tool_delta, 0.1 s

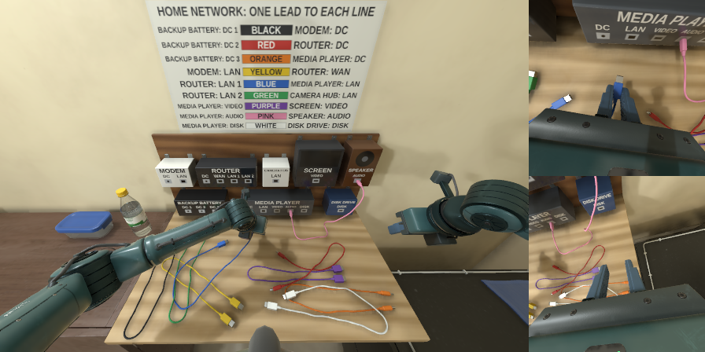R 343 371 306, 0 87 50, 100 0 0, 30. L -39 518 430, 12 87 49, 97 0 -23, 14. Base. Head 0 34. Camera 588, 0 56 83, 100 0 0

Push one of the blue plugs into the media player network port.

R500500500 L526522514508501486486 B500500500
